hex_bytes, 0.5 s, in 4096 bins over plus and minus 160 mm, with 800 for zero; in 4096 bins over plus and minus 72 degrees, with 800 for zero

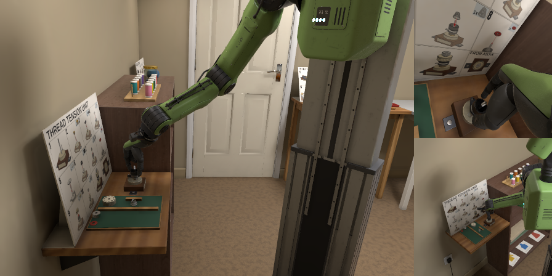R -227 451 919, 0 100 0, -73 0 69, 22, tips 15 21 124, 15 73 126, 6 43 74, -10 40 66. Base. Camera 516, 1 34 94, 100 -4 0

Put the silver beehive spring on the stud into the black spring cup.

8177D85C67A07F97DBDE37FE84280080279D7F5800800800800800800800800800
